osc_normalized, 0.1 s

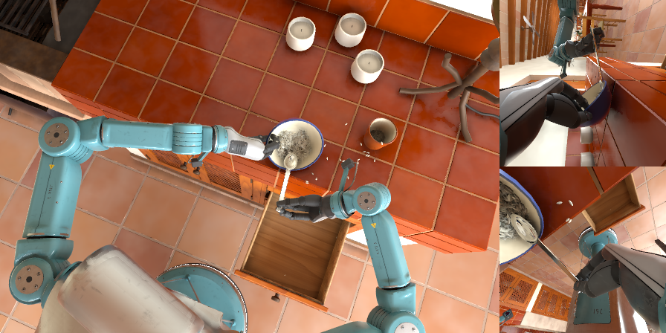R 470 -170 933, -26 96 -7, -26 -14 -95, 0, tips 13 37 124, 18 50 125, 4 50 126. L 611 -77 956, 68 -31 -67, 17 95 -26, 0, tips 16 -42 124, 23 -55 124, 4 -56 124. Camera 305 -156 1857, 24 10 -97, 37 -93 -1

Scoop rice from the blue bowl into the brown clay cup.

[0.017, 0.009, -0.027, 0.017, -0.083, 0.009, 1.00, -0.009, -0.001, 0.000, 0.000, 0.000, 0.000, 0.000, -0.007, -0.010, 0.000, 0.000, 0.000, 0.000, 0.000, 0.000, 1.00, 0.000, 0.000, 0.000, 0.000, 0.000, 0.000, 0.000, 0.000, 0.000]
